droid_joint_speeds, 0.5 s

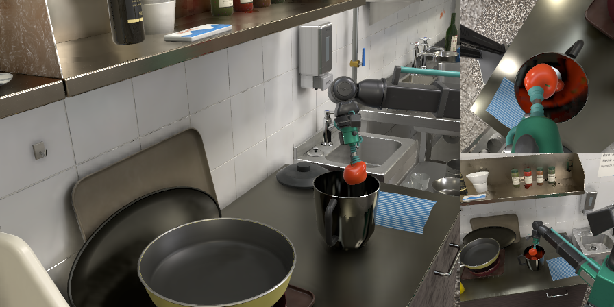R joints -76 98 150 120 22 -106 77, 155 709 231, -39 -6 -92, -8 100 -3, 0. Torso joints 683. Camera -1008 1220 762, 92 -15 -36, -18 -98 -6

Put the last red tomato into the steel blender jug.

[0.00, -0.25, -0.008, -0.006, -0.02, 0.23, -0.09, 1.00, 0.000]
